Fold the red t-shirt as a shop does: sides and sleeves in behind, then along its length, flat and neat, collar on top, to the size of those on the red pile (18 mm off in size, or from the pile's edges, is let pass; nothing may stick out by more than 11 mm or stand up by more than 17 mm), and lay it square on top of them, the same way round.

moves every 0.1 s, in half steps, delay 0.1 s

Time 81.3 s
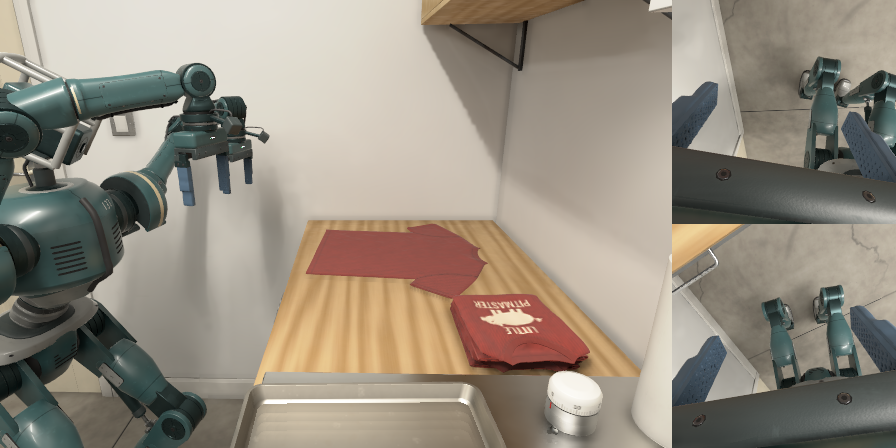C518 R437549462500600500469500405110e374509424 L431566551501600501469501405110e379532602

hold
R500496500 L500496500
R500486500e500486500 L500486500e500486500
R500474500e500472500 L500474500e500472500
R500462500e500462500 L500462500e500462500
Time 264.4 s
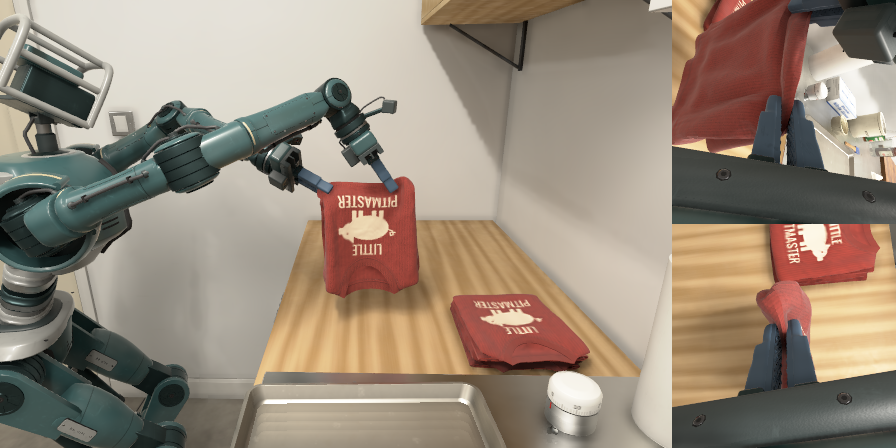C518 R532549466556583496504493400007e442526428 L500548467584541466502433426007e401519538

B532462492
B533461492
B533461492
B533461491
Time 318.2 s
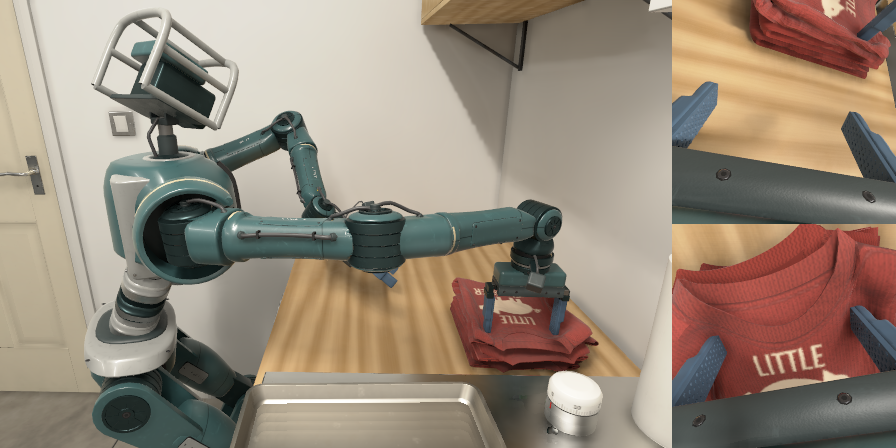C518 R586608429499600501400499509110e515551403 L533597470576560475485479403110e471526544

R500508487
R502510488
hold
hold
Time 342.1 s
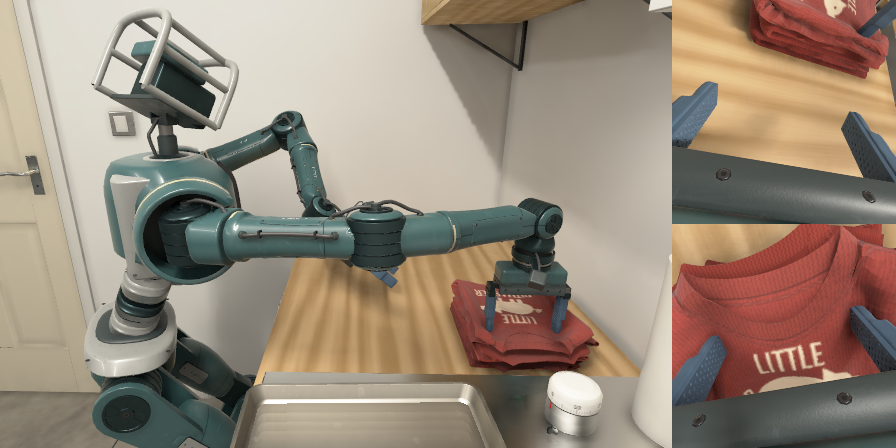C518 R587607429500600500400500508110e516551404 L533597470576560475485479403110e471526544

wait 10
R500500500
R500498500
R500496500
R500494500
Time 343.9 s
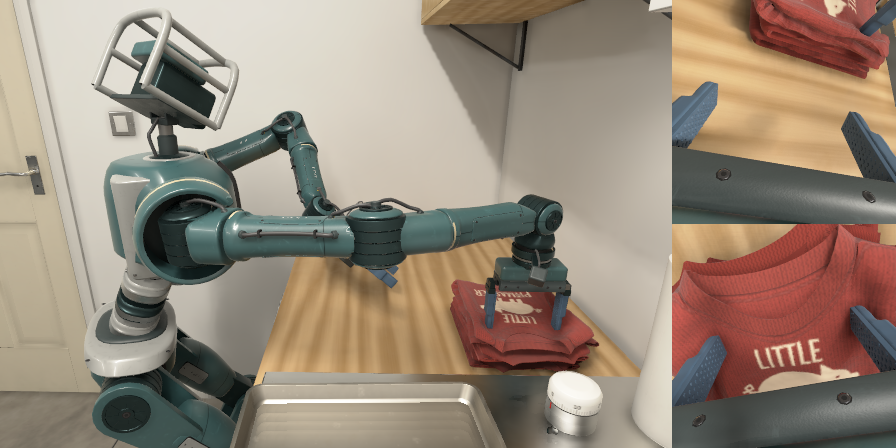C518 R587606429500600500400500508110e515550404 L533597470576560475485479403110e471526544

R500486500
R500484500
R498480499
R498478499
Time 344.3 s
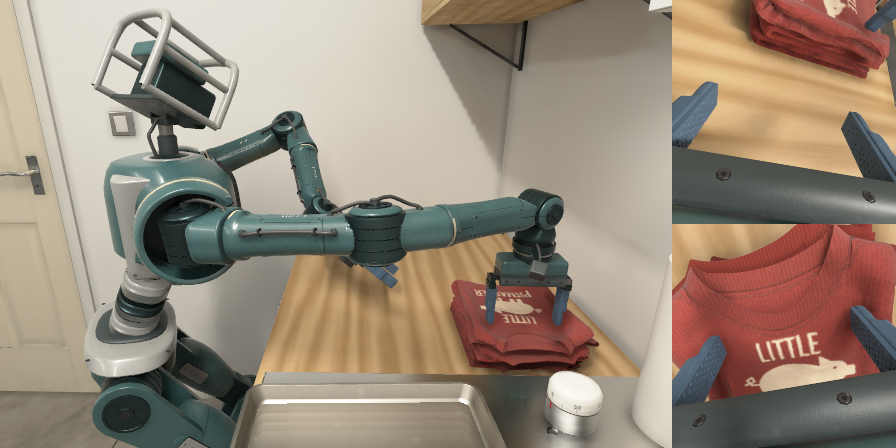C518 R587603429500600500400500508110e515548404 L533597470576560475485479403110e471526544

R498476499
R496476500
R495474502500492500500
R496474500498484499500
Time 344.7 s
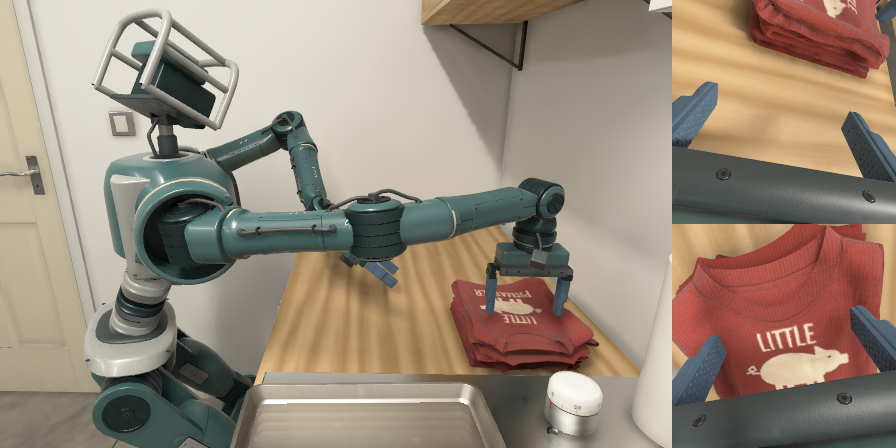C518 R586598429500600500400500508110e515546404 L533597470576560475485479403110e471526544

R496474500498476499500
R495474502500472500500
R495472502500470500500
R492474503500470500500
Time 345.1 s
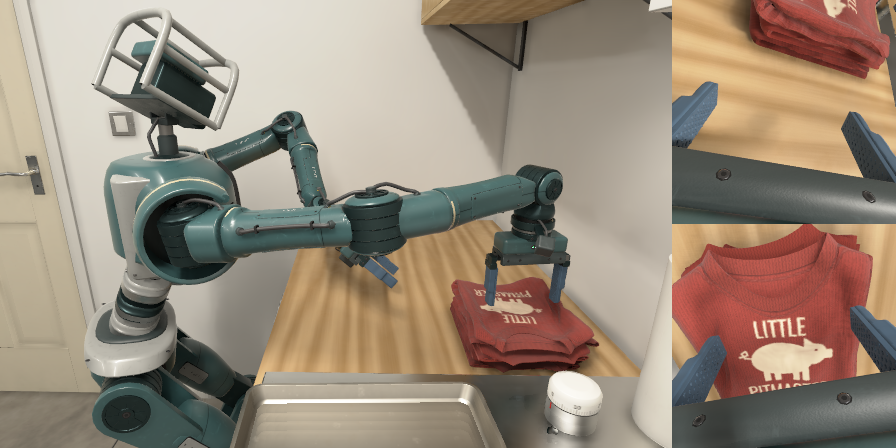C518 R585592430500600500400500492110e515544403 L533597470576560475485479403110e471526544

R492474505500468500500
R492472503500468500500
R492472503501468498500
R490474505500468500500
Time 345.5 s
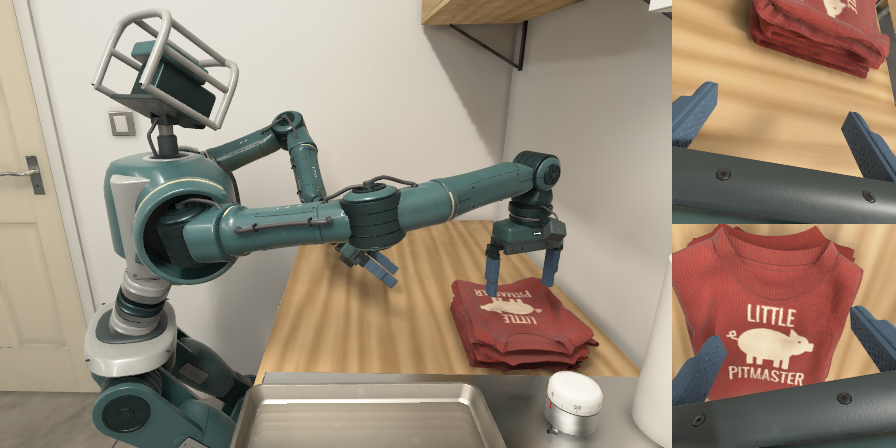C518 R583586430500600500405500470110e514541403 L533597470576560475485479403110e471526544

R489472507500468500500
R489472507500468500500
R487472506500468500500
R487472506500468500500
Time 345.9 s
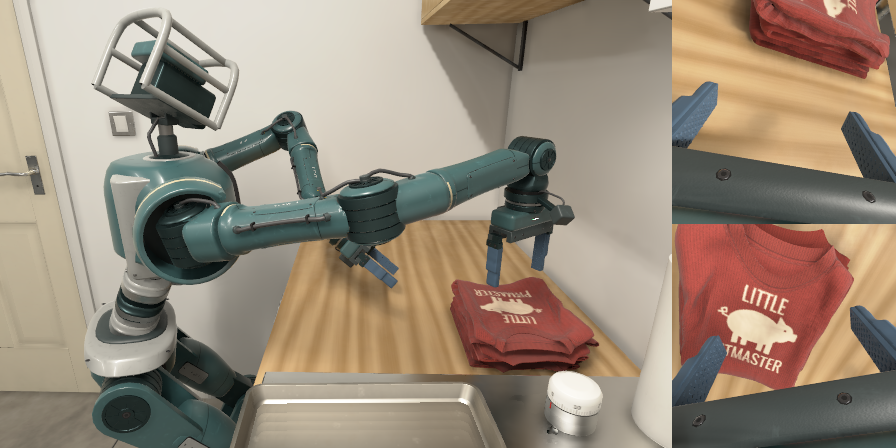C518 R581580432500600500415500448110e513539402 L533597470576560475485479403110e471526544

R489472507500468500500
R488474508500468500500
R486474508500470500500
R486474508500470500500
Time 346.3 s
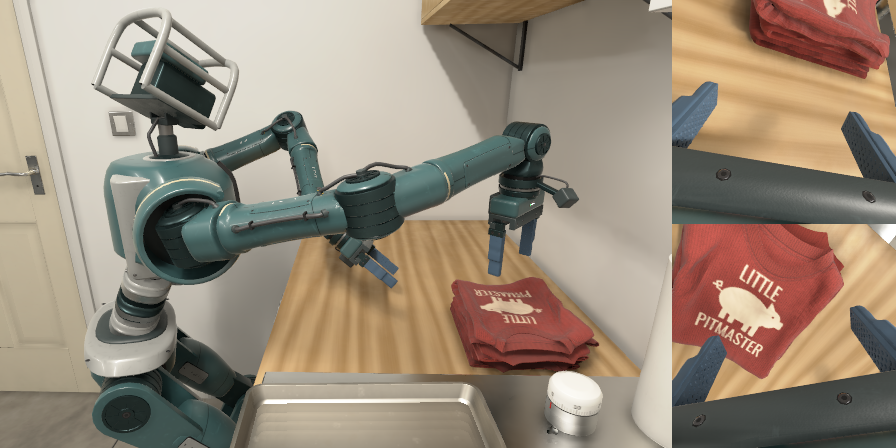C518 R579574433500600501429501429110e512537401 L533597470576560475485479403110e471526544

R486476508500470500500
R486478510498470499500
R486478508498474499500
R486476508500474500500
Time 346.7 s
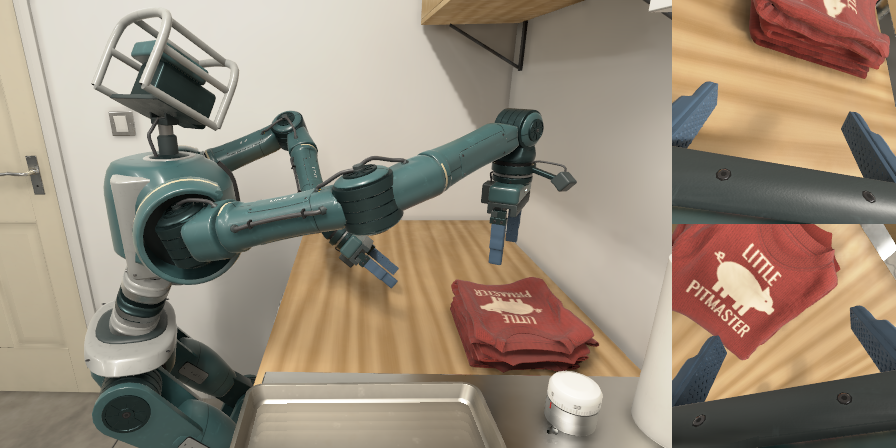C518 R576569435500600500447500415110e512534401 L533597470576560475485479403110e471526544

R486478510500474500500
R486480510500474500500
R488480508500476500500
R488482508500478500500
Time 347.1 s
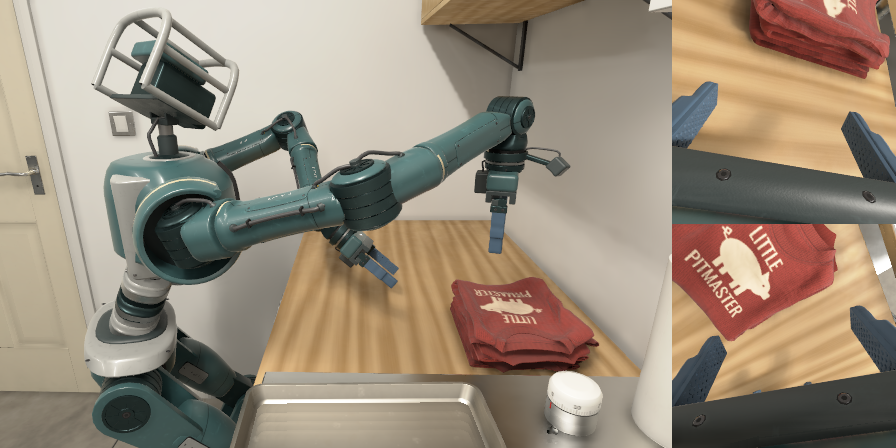C518 R573565437500600500464500407110e511533400 L533597470576560475485479403110e471526544

R488482508500480500500
R489484507500480500500
R489484507500482500500
R489486507500482500500
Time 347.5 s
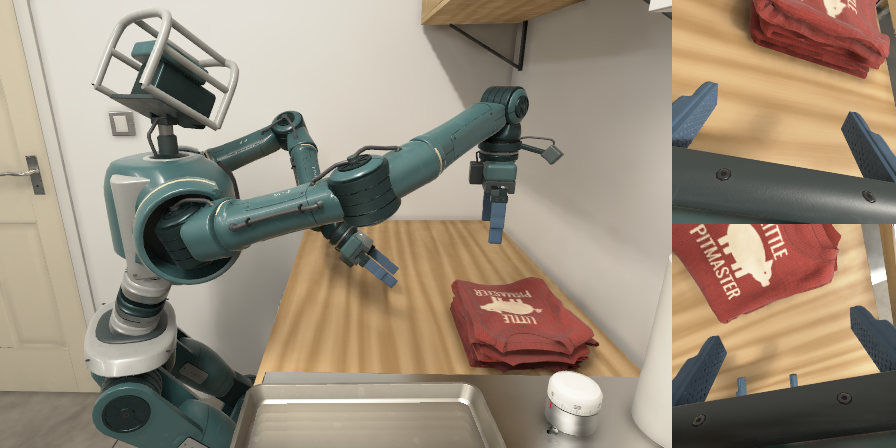C518 R571561439500600500479500402110e511531400 L533597470576560475485479403110e471526544

R489486507500484500500
R491488507500486500500
R492490505500488500500
R494492504500490500500
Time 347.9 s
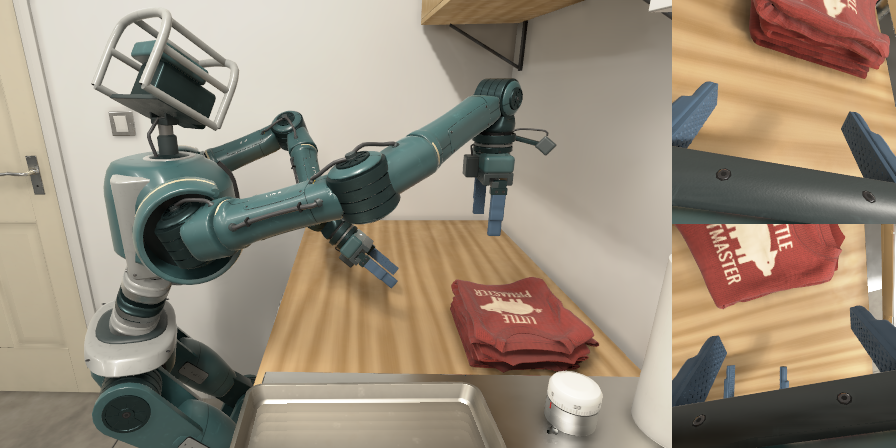C518 R568558440500600501491501400110e510530400 L533597470576560475485479403110e471526544

R497496503500494500500
R499498502
hold
hold
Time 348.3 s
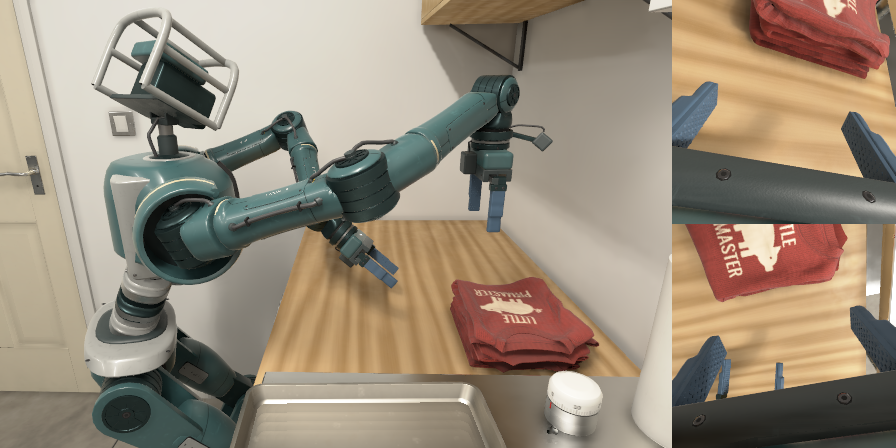C518 R568557441500600501496501400110e510530401 L533597470576560475485479403110e471526544

R504502501501500498500
R508506501
R512510502500500496500
R514512503500500494500
R518512503498500493500e499498502
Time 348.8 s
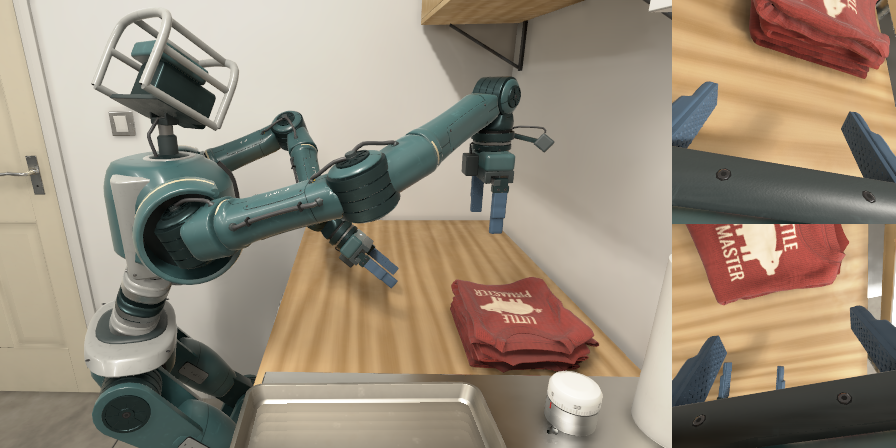C518 R569558441502600501496501400110e510530401 L533597470576560475485479403110e471526544

R522514504499500491500
R524516505499500491500
R526520505502500490500
R528522506500500489500
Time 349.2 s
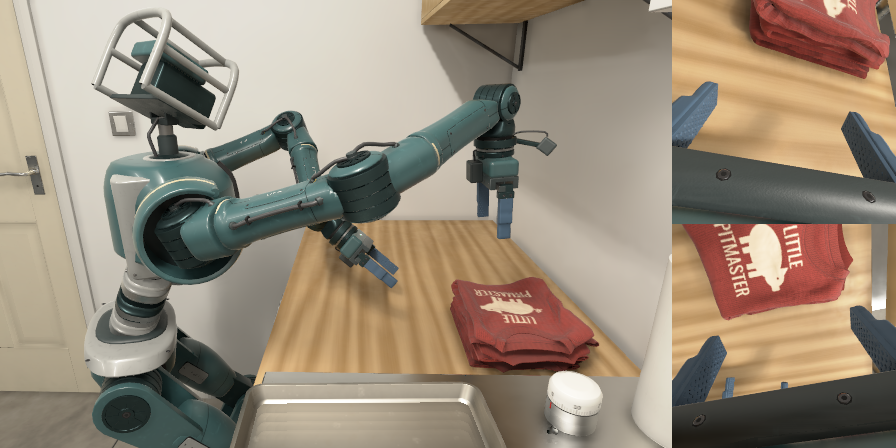C518 R573561442508600500496500400110e511530401 L533597470576560475485479403110e471526544

R530524505500500487500
R532526506500500487500
R534526506500500487500
R534526506499500485500
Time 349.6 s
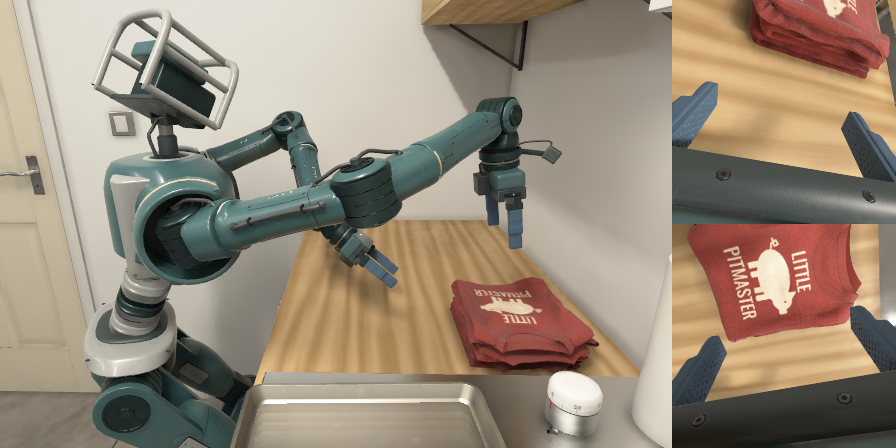C518 R580566443516599500496501400110e511533401 L533597470576560475485479403110e471526544

R534528506499500485500
R536532507499500485500
R538532508499500485500
R536532507500500483500
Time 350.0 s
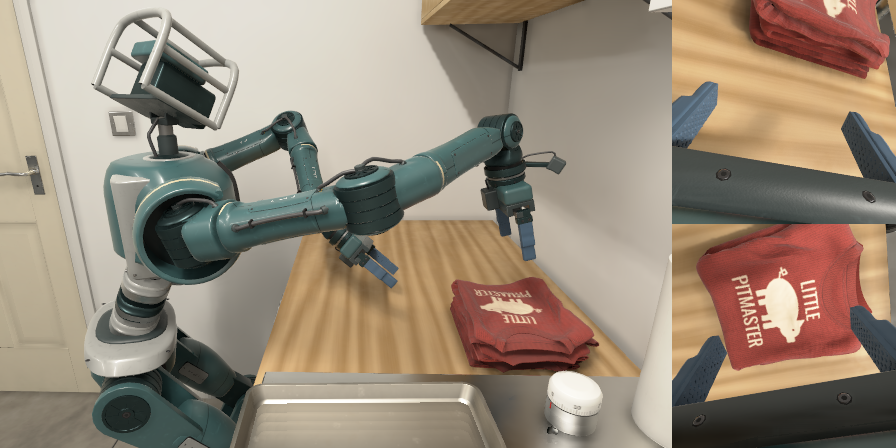C518 R587572444527596499496500400110e512536402 L533597470576560475485479403110e471526544

R534530506502500484500
R532530506501500485500
R532530506499500485500
R531530508499498487500
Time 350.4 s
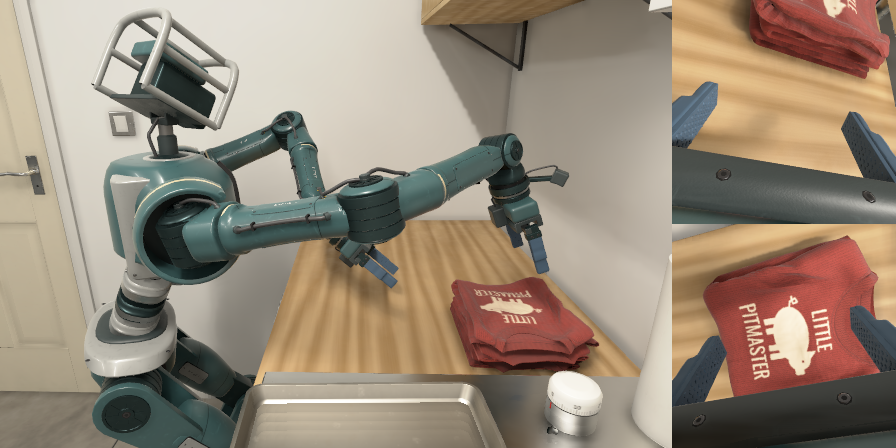C518 R595579445537593499496500400110e513539402 L533597470576560475485479403110e471526544

R530530505500500487500
R528528504502500490500
R525528503501500492500
R522526504500500494500
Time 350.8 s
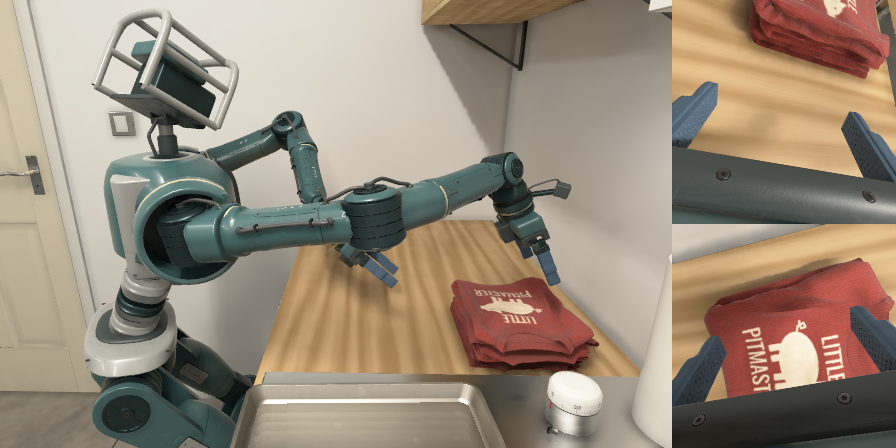C518 R601585446546589499497500400110e514543404 L533597470576560475485479403110e471526544

R520526503500500494500
R518522504500500494500
R516520504500500494500
R514518503500500496500
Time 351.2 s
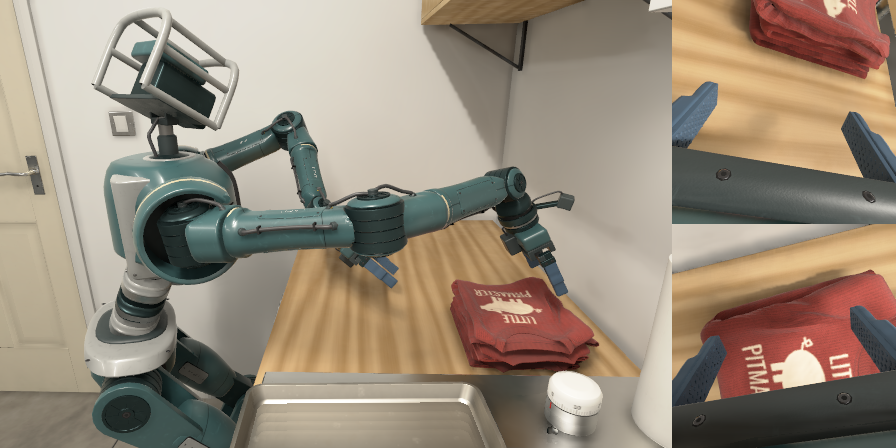C518 R606590447550587499497500400110e515546406 L533597470576560475485479403110e471526544

R512514502500500496500
R510512502
R506508500501500498500
R504504501
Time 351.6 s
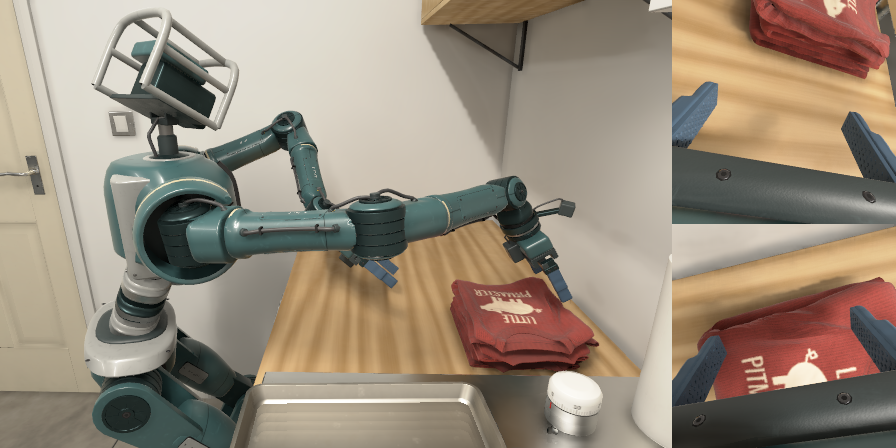C518 R608594447552585498497500400110e516547407 L533597470576560475485479403110e471526544

hold
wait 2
R500502500
hold
R500504500
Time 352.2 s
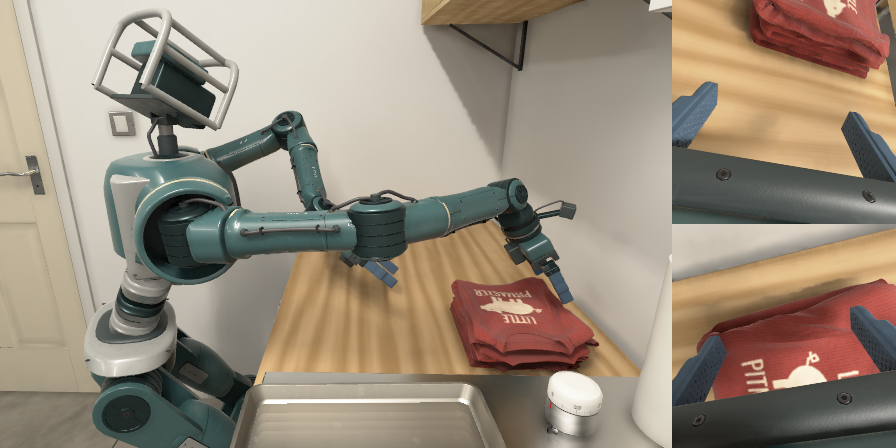C518 R609594447553585499497500400110e516548408 L533597470576560475485479403110e471526544

R500506500
R498510499
R498512499
R500512500
